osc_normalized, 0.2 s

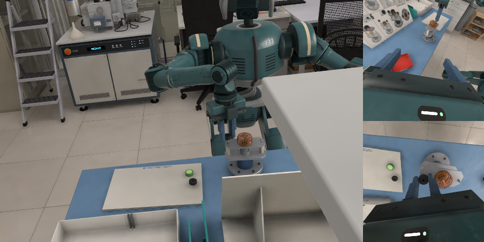R 533 -181 132, 0 1 -100, -28 96 1, 24. L 463 206 205, 32 -83 -46, -94 -34 -4, 110. Camera 1476 -317 719, -88 0 -48, 6 99 -10

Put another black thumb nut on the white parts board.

[0.018, -0.062, 0.096, 0.000, 0.000, -0.305, 0.63, 0.000, 0.000, 0.000, 0.000, 0.000, 0.000, -1.00]
